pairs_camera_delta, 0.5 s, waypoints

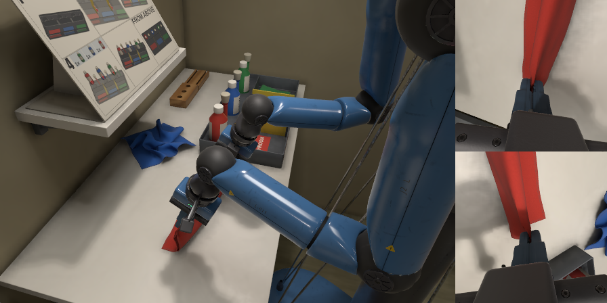R -11 41 945, -37 63 69, -83 -55 6, 3. L -103 167 780, -37 63 68, 84 55 -6, 5. Base. Camera 704, 3 -79 -62

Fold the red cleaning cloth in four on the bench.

R: position x=+41 y=+49 z=+15 rotation rx=+3.0 ry=-3.6 rz=+4.9 grip=-3 | L: position x=+41 y=+49 z=+15 rotation rx=+2.9 ry=-3.5 rz=+5.4 grip=+1 | base forward=+0 left=+0 turn_left=+0.0
